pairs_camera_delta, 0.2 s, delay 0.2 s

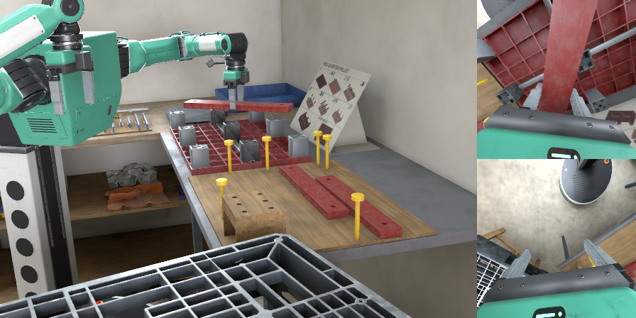R -361 -123 1260, 4 95 30, 29 -29 91, 110. L -5 -192 1992, 4 95 30, 40 -29 87, 56. Base. Camera 576, -4 -95 -29

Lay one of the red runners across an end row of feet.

R: rotation rx=-0.1 ry=+0.0 rz=+0.0 | L: position x=-23 y=-29 z=+94 rotation rx=-0.7 ry=-10.8 rz=-2.8 grip=-10 | base forward=+0 left=+0 turn_left=+0.0
